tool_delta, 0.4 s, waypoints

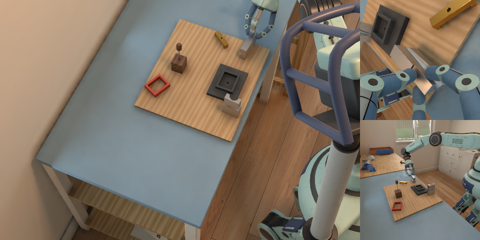R 219 1543 1123, -35 70 -62, 36 71 60, 17, tips 0 -14 146, 16 7 148, -16 8 147. Base. Camera 2392, -2 89 46, 100 2 0

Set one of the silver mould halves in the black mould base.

R501499500500500500486t500498498i496500497m504500497 B500500500
